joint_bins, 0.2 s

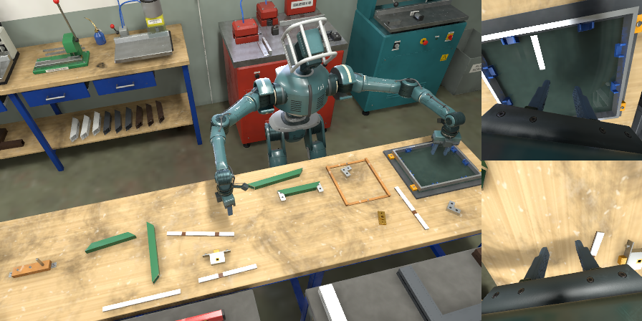R joints 100 54 -108 52 -79 86 -101, 543 -507 975, 1 1 -100, 99 12 1, 52. L joints 88 68 -82 63 86 -94 153, 482 559 985, 1 2 -100, 37 93 2, 45. Torso joints 396. Base. Camera 1449 -572 2250, -67 10 -73, 21 98 -5

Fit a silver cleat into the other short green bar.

128 129 128 129 128 128 128 120 128 129 128 130 128 128 129 105 128 132 142 120
